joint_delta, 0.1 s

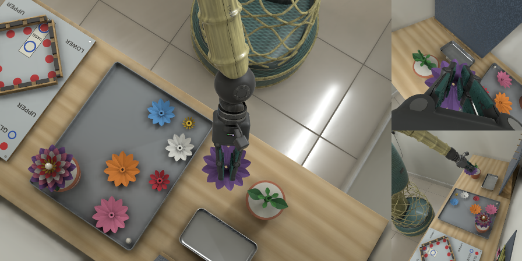R joints 146 -4 27 110 -110 -15 -71, 803 72 209, 65 18 -74, 27 -96 0, 14. Torso joints 564. Camera 985 50 1382, -20 -6 -98, -32 95 0

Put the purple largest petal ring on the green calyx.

R511445495453637544396498
